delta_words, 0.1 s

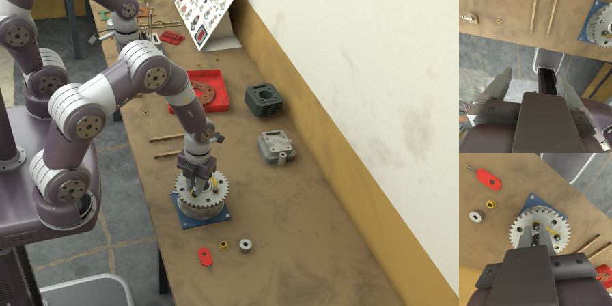R -4 1074 973, 0 100 0, -88 0 48, 18. L -213 888 1225, 0 100 1, 32 1 -95, 94. Base. Camera 1199, 6 69 72, 100 -9 0

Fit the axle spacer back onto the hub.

R right 26 up 12 near 28 tipaway 0 open 24 L left 1 B500500500
